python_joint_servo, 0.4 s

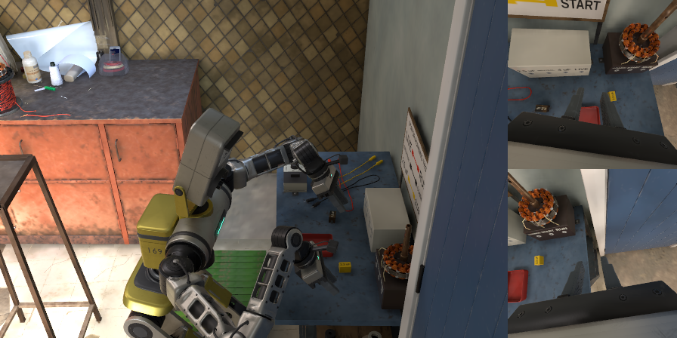R joints 85 46 -50 118 -105 103 49, 460 -168 970, 55 15 -82, 26 -97 0, 31. L joints 88 46 -54 120 -107 106 58, 456 177 967, 57 -5 -82, -10 -99 -1, 31. Torso joints 228. Base. Camera 521 -1236 2090, -19 80 -57, 98 21 -4
right.servo_j([1.492, 0.795, -0.874, 2.061, -1.832, 1.795, 0.853])
right.gripper.move(0.031)
left.servo_j([1.542, 0.801, -0.943, 2.091, -1.865, 1.843, 1.021])
left.gripper.move(0.031)
torso.move(0.228)
base.move(0.000, 0.000, 0.000)

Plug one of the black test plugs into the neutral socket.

right.servo_j([1.493, 0.795, -0.873, 2.060, -1.831, 1.796, 0.852])
left.servo_j([1.438, 1.050, -0.865, 2.141, -1.708, 1.648, 0.678])
torso.move(0.227)
